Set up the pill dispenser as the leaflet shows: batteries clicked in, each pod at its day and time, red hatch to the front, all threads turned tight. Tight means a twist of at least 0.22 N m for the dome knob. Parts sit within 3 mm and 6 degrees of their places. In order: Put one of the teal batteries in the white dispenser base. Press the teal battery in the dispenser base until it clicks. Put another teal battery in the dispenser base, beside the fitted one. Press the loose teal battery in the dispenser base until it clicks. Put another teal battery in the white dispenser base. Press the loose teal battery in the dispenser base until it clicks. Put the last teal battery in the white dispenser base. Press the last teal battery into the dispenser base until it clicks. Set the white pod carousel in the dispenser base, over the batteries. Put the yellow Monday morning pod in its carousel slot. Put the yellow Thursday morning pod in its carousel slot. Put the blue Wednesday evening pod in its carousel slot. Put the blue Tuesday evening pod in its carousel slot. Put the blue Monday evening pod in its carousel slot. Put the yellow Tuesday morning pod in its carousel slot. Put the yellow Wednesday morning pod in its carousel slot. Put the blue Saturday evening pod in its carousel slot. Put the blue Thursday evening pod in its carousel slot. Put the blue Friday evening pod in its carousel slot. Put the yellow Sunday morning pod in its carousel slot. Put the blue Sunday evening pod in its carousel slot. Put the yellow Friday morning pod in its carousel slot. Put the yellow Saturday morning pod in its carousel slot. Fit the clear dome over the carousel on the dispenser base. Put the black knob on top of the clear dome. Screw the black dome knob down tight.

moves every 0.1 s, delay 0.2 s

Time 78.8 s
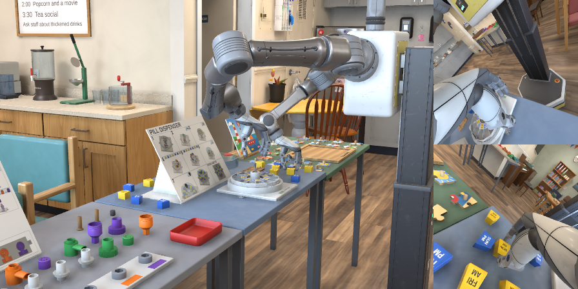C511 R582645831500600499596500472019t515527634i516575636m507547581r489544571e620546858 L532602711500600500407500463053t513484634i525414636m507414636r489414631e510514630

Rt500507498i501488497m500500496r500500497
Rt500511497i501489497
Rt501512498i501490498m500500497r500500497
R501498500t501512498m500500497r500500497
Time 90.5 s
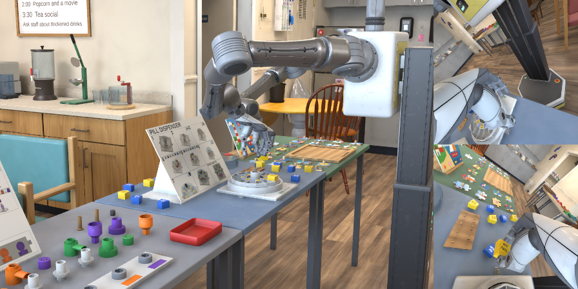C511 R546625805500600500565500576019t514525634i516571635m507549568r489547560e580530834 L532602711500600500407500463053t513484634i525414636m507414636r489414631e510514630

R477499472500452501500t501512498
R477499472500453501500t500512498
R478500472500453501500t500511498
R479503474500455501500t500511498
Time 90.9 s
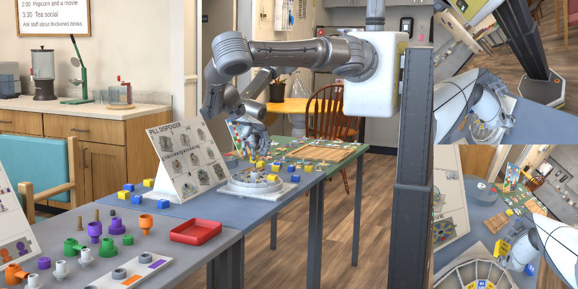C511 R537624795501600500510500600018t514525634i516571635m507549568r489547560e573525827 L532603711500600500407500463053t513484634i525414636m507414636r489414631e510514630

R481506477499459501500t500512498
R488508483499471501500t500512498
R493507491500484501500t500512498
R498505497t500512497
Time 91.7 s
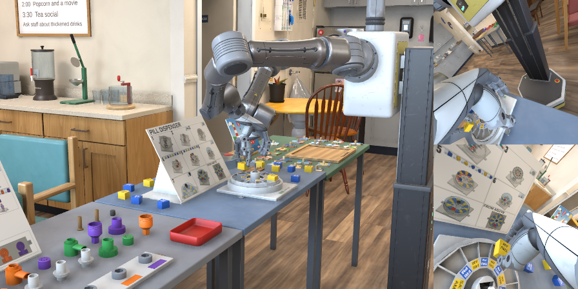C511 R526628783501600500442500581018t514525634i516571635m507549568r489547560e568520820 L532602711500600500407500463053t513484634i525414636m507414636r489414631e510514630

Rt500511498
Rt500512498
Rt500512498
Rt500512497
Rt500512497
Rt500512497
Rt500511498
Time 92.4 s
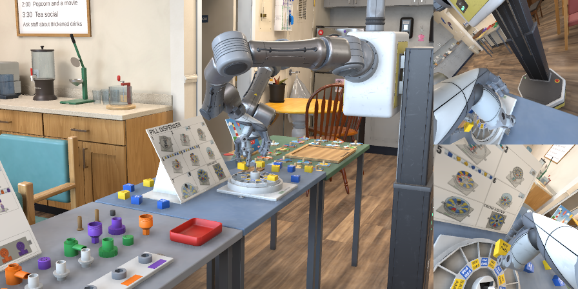C511 R526628783501600500442501581018t514525634i516571635m507549568r489547560e568520820 L532602711500600500407500463053t513484634i525414636m507414636r489414631e510514630

R502499501t500511498
Rt500511498
Rt500512498
Rt500512498
Rt500512498
Rt500512497
R502500501500501501500t500512497
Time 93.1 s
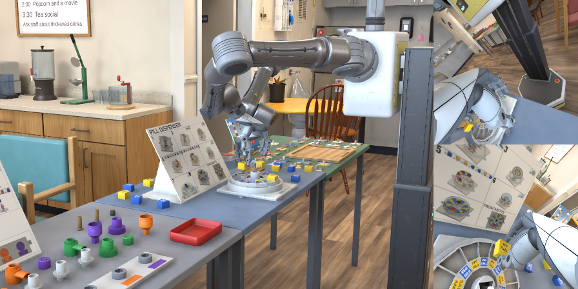C511 R526628783501600500442501581018t514525634i516571635m507549568r489547560e568520820 L532602711500600500407500463053t513484634i525414636m507414636r489414631e510514630

R502502502t500512497
R501505502500501501500t500511498
R501509501t500511498
R501511500500501500500t500511498
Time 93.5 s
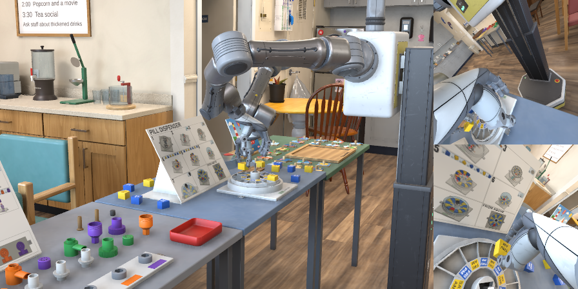C511 R526629783500600500443500582018t514525634i516571635m507549568r489547560e569520820 L532602711500600500407500463053t513484634i525414636m507414636r489414631e510514630

R501511501t500512498
R501509501t500512498
R502507501t500512497
R502504501t500512497
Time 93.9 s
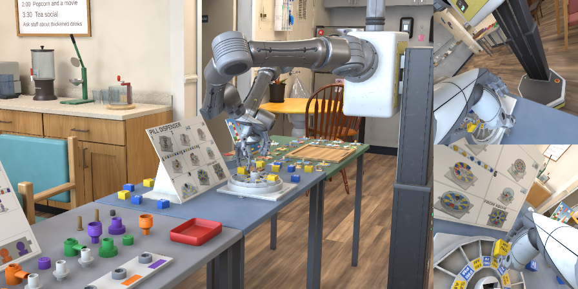C511 R526634783500600500444500583019t514525634i516571635m507549568r489547560e568525819 L532603711500600500407500463053t513484634i525414636m507414636r489414631e510514630

Rt500512497
Rt500512498
R501499500t500512498
Rt500512498
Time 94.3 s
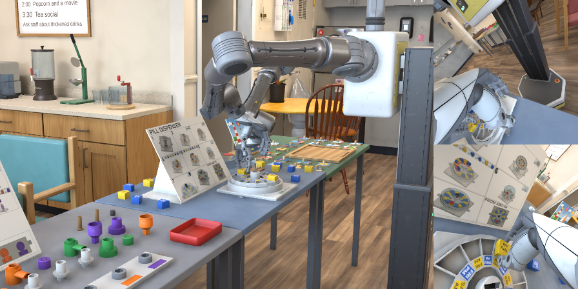C511 R526635784500600500444500583018t514525634i516571635m507549568r489547560e568526819 L532602711500600500407500463053t513484634i525414636m507414636r489414631e510514630

Rt500512497
Rt500512497
Rt500512497
Rt500512498
Rt500506499i501495499
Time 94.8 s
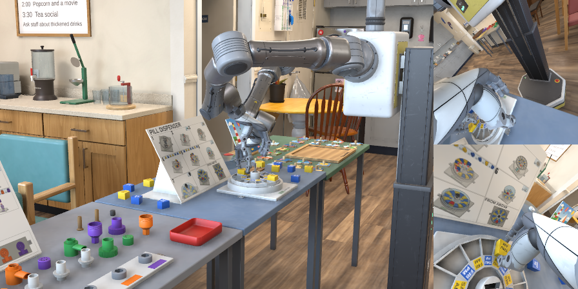C511 R526635784500600500444500583018t514525634i516571635m507549568r489547560e568526819 L532602711500600500407500463053t513484634i525414636m507414636r489414631e510514630

Rt500500501i500499500
Rt500499500i500501500
hold
Rt500500499i500501500
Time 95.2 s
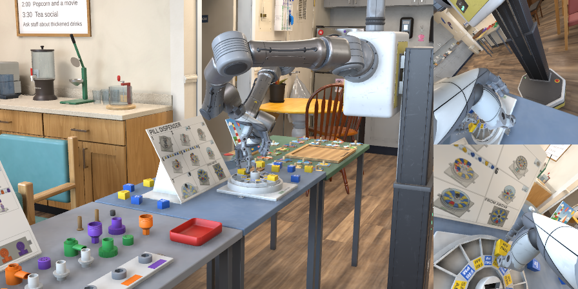C511 R526635784500600500444500583020t514524634i517572635m507549568r489547560e568526819 L532602711500600500407500463053t513484634i525414636m507414636r489414631e510514630

Rt500499500i500501500
R502496500t499495500i500505500m500500501
R502491500t499492500i500511500m500499506r500498505
R501488501t499491500i500512500m500498508
R501486501500501500500t499495500m500498508r500499506
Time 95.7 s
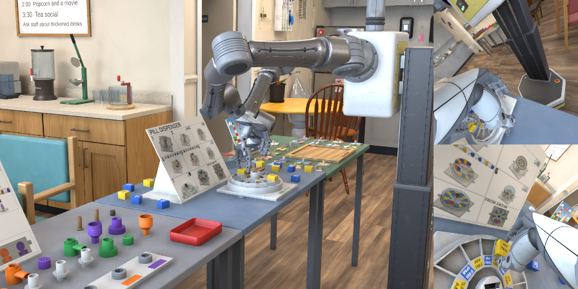C511 R526635783500600500444500583023t514522634i516574635m507549568r489547560e568525819 L532603711500600500407500463053t513484634i525414636m507414636r489414631e510514630

R505489504500507500500t500499500m500500506r500499506
R510494510500516500500m500501504r500499505
R516498518500528500500m500501503r500498504
R522500525500539500500r500499502
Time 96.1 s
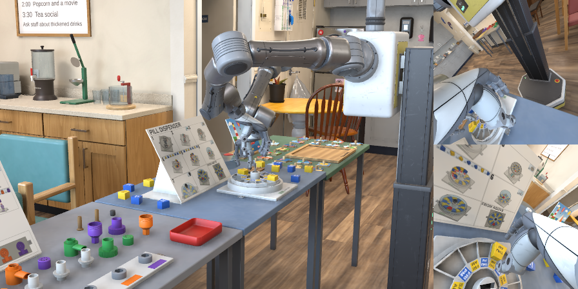C511 R527630784500600500447500585036t513514634i516586635m507546577r489545567e569522820 L532602711500600500407500463053t513484634i525414636m507414636r489414631e510514630

R526500529500546500500
R528500531500548499500
R528500531500548499500
R527500531501548499500
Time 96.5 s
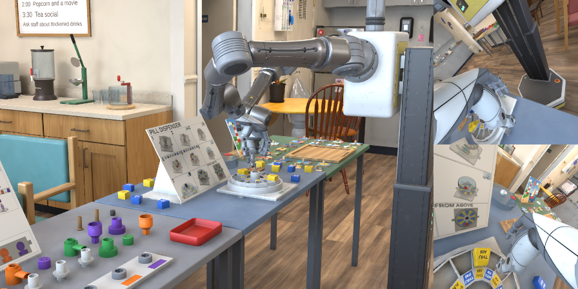C511 R535630794499600500497500600035t513515634i516586635m507547580r489543571e572527825 L532603711500600500407500463053t513484634i525414636m507414636r489414631e510514630

R526505530501547499500
R525514528500545500500
R521519523500537500500
R514519515500523500500
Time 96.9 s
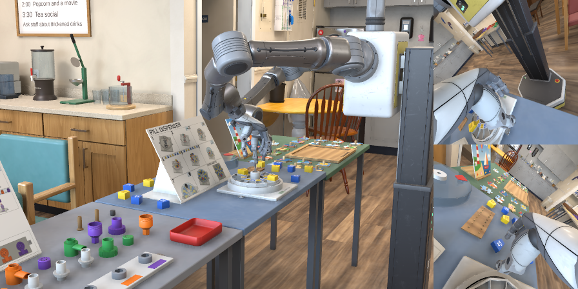C511 R546631806500600501562499578035t513515634i516586635m507547580r489543571e580534834 L532602711500600500407500463053t513484634i525414636m507414636r489414631e510514630

R507513507500511500500
R503506502
hold
hold
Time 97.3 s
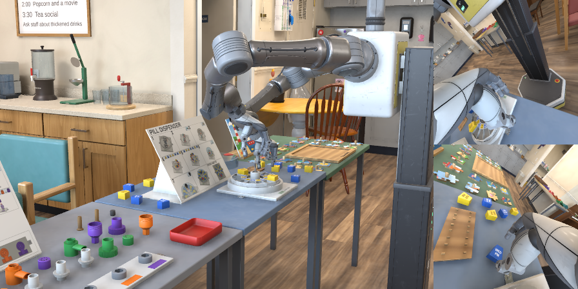C511 R552638813500600501587499549035t513515634i516586635m507547580r489543571e587542838 L532602711500600500407500463053t513484634i525414636m507414636r489414631e510514630

hold
hold
R502505500499500500500t500502500i500497500
R502511500499501501500t501505500i500493500
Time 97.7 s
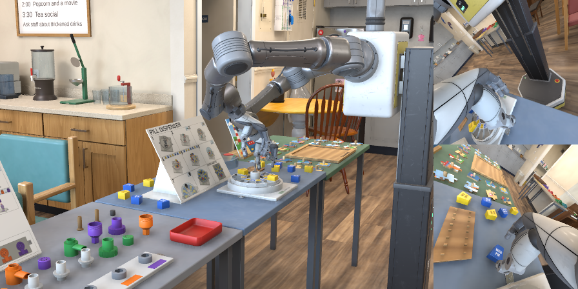C511 R552639813500600501587499549035t513515634i516586635m507547580r489543571e587542838 L532602711500600500407500463053t513484634i525414636m507414636r489414631e510514630

R502514500t502509500i500490500
R501514500t502510500i500489500
R501511500t502509500i500495500
R501506500t501507500i500495500
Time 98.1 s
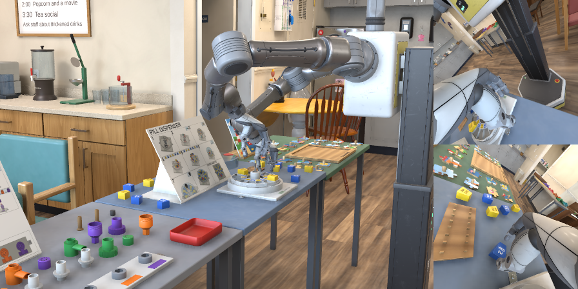C511 R552643813500600500588500548025t514521634i516578635m507547580r489543571e587545837 L532602711500600500407500463053t513484634i525414636m507414636r489414631e510514630

Rt499499500i500497499
Rt500502499i501491498m500500498r500500498
R501500500t500507498i501487497m500500496r500500497
Rt500510498i501489498r500500497
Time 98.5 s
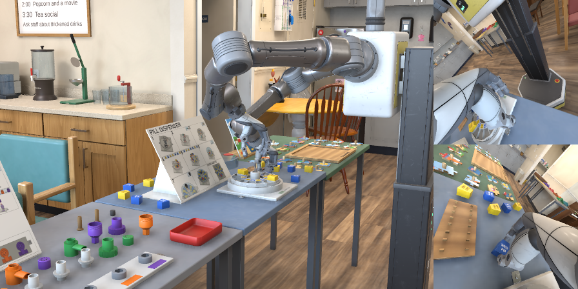C511 R552646813500600500588500548019t514526634i517574635m507547580r489543571e587547836 L532602711500600500407500463053t513484634i525414636m507414636r489414631e510514630

Rt501512498i501490498m500500497r500500497
R501498500t501513498i501489498m500500497r500500497
R501491500500501500500t501512497m500500497r500500497
R500482499500503500500t501512497m500500497r500501497
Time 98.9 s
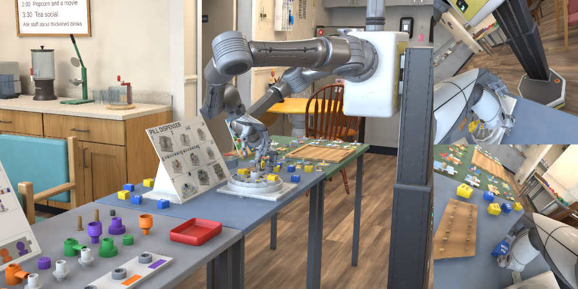C511 R552646813500600500588500548018t514526634i517572635m507547576r489543567e587547836 L532602711500600500407500463053t513484634i525414636m507414636r489414631e510514630

R497470494500513500500t501511498i502488497m500500497r500501497
R494461488500524500500t501511498m500500497r500501497
R490458482499536500500t501511498m500500497r500501497
R487461478499545500500t500512498m500500497
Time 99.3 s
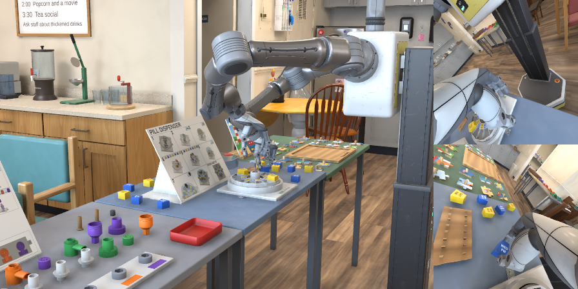C511 R551637811499600500593501536018t515526634i517572636m507547572r489544563e587544838 L532602711500600500407500463053t513484634i525414636m507414636r489414631e510514630

R486471477499549499500t500512498m500501498r500501499
R485482476499549500500t500512498m500501498r500502499
R486492476499549500500t501512497
R486497476499550500500t501512497
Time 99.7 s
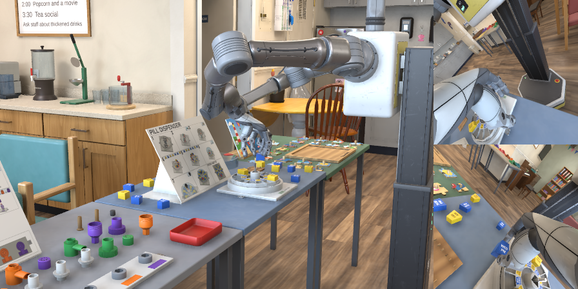C511 R544622800499600500594501465018t515526634i517572636m507548568r489546561e590543840 L532603711500600500407500463053t513484634i525414636m507414636r489414631e510514630

R486500475499550500500t501512497
R486501476499548501500t500511498
R489506480499541501500t500511498
R492512484499533501500t501511498
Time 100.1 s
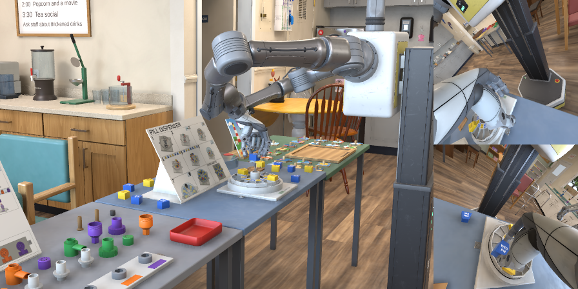C511 R538621791501600501554501416018t515526634i517572636m507548567r489547560e594548842 L532602711500600500407500463053t513484634i525414636m507414636r489414631e510514630

R496516491499519501500t501512497
R498515497499508501500t501512497
R501509499t501512497
R501503500t501511498
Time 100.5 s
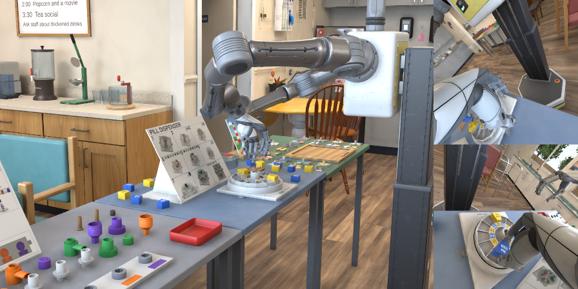C511 R535627786501600500518500402018t515526634i517572636m507548567r489547560e600554844 L532602711500600500407500463053t513484634i525414636m507414636r489414631e510514630

R501500500500500501500t501511498
Rt501511498
Rt501512498
Rt501512498
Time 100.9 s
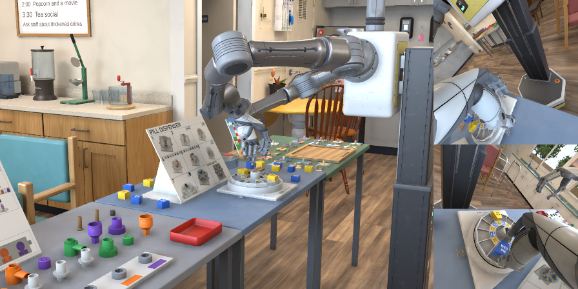C511 R535628786500600500517500402018t515526634i517572636m507548567r489547560e600555844 L532602711500600500407500463053t513484634i525414636m507414636r489414631e510514630

Rt501512498
Rt501512497
Rt501512497
Rt501512497
Rt501511498
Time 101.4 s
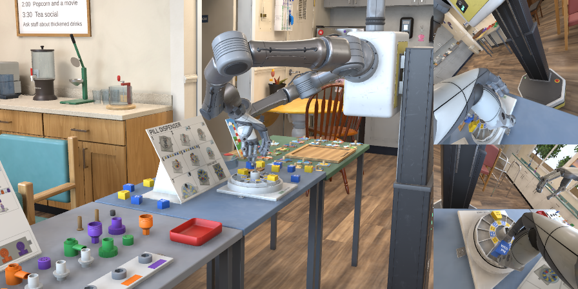C511 R535628786500600500517500402018t515526634i517572636m507548567r489547560e600555844 L532602711500600500407500463053t513484634i525414636m507414636r489414631e510514630

R501500500500501500500t501511498
R500503500500502500500t501511498
R500507500500502500500t501512498
R501510500500502500500t501512497
